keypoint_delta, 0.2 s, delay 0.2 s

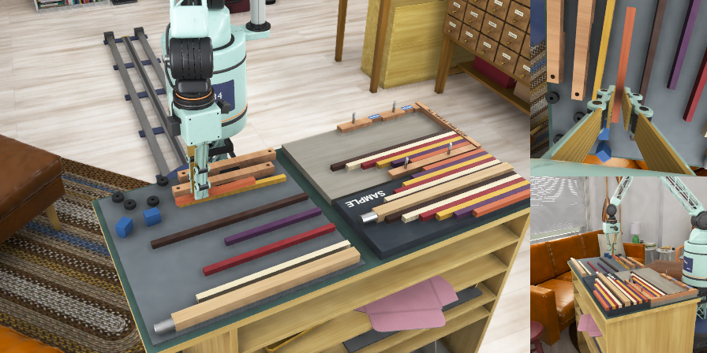R -159 833 1036, -2 100 -2, 44 0 -90, 14. Camera 927, 0 61 79, 100 0 0

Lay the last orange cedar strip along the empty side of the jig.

R582501560507499498502499508
